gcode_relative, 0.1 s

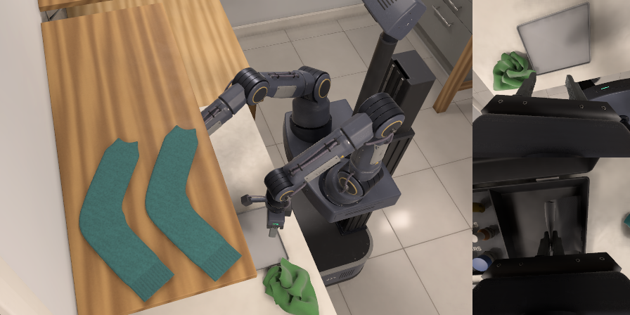R 658 12 61, 19 0 -98, 0 -100 0, 5. L 376 266 152, 0 0 -100, -35 -94 0, 60. Base. Camera 725 866 1466, -20 -54 -82, -95 30 3

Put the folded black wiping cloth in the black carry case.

T1 G91 G1 X0.0 Y4.0 Z-2.7 A0.0 B0.0 C0.0 S6.9
